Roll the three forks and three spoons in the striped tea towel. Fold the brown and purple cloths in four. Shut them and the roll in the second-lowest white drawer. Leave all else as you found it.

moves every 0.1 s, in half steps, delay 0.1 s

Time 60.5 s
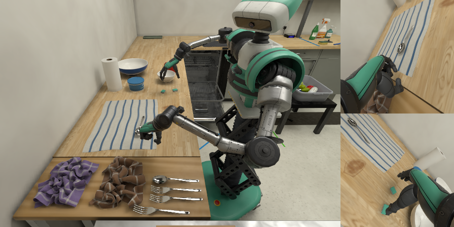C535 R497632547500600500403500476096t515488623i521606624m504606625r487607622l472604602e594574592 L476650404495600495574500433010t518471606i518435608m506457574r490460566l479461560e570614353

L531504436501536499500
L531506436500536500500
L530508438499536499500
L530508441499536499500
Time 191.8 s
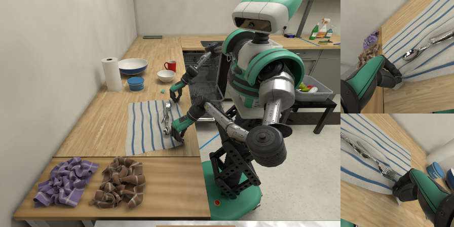C535 R505657511501600500400501497000t515540624i521552626m504548626r488547622l472549609e574598584 L508657422501600501599499513000t513462625i519450626m505449625r487453622l472451609e566599346

R479474499501496493500 L485486502500500497500
R479476499500496494500 L485488502501500496500
R479482499498496493500 L485490502501500496500
R477486498500496492500 L485490502
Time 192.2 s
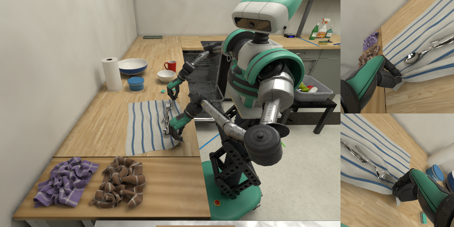C535 R501651510505600500400505495000t515540624i521553626m504548626r488547622l472549609e570597583 L505655422504600501599496512000t513462625i519450626m505449625r487453622l472451609e564599347

R473492500500496492500 L486492503500500497500
R472496498501496490500 L485494502500500494500
R472500498501496490500 L485496502501500493500
R469500498502496489500 L485496502501500493500
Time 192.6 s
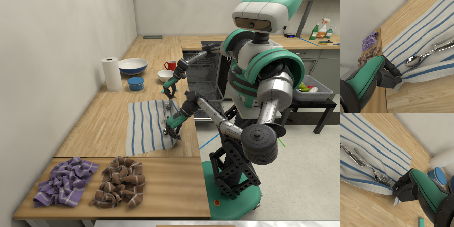C535 R496650510512599500401512492000t515540624i521553626m504548626r488547622l472549609e566598581 L502653423507600501599493513000t513462625i519450626m505449625r487453622l472451609e562599348

R466500499502496489500 L485496502
R466498499502496489500 L485496502500500494500
R469500498501496490500 L485498502501500493500
R469500498501498490500 L483498504503500494500
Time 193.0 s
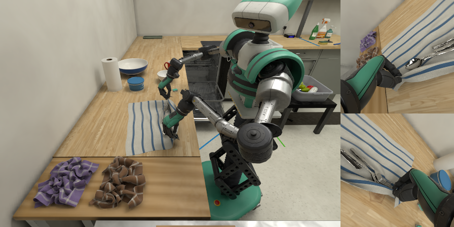C535 R489650510520598502403521489000t515540624i521553626m504548626r488547622l472549609e559600576 L498653423511599501599489513000t513462625i519450626m505449625r487453622l472451609e559600350

R469502498501498487500 L485498502501500496500
R469504498502498486500 L486500503500500494500
R470508500502500486500 L487502502500500494500
R472512498502500489500 L487504502501500496500
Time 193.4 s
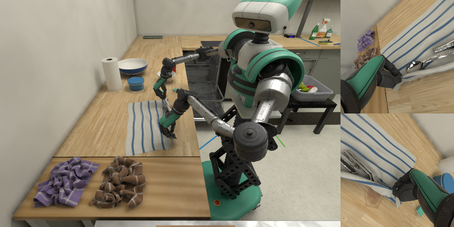C535 R483650510530595503405530488000t515540624i521553626m504548626r488547622l472549609e553601571 L495652424516599502598484512000t513462625i519450626m505449625r487453622l472451609e557600352

R473516497502500489500 L487506502501500496500
R474518498502500489500 L487506505500500494500
R479514499502500489500 L489504503500500494500
R484512499501500493500 L493504502
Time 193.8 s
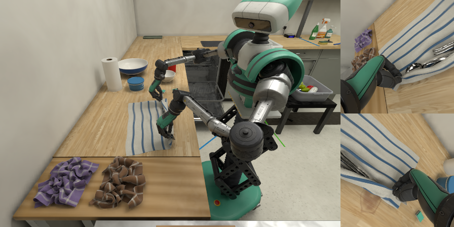C535 R478653509538592505409539488000t515540624i521553626m504548626r488547622l472549609e547602565 L493654425519598502597481512000t513462625i519450626m505449625r487453622l472451609e554601354

R492506500500500497500 L497502500
hold
hold
R501498499
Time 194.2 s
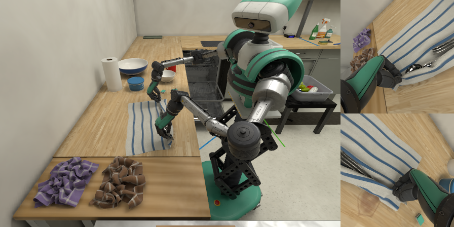C535 R476655509542591505410542488000t515540624i521553626m504548626r488547622l472549609e545602562 L492654425521598503597479512000t513462625i519450626m505449625r487453622l472451609e554602355

hold
hold
hold
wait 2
R499500501 L500502500500500503500
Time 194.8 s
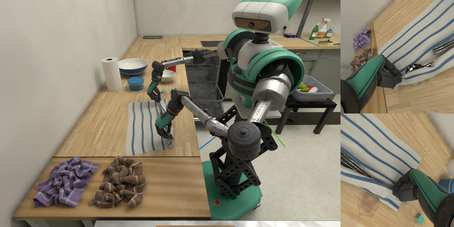C535 R476655509542591505410542488000t515540624i521553626m504548626r488547622l472549609e545602562 L492654425521598503597479512000t513462625i519450626m505449625r487453622l472451609e554602354

R496502502501500499500 L499506499499500507500
R494506500 L497512497499500513500
R494508497 L494516497498500517500
R496508499 L496518499498500520500
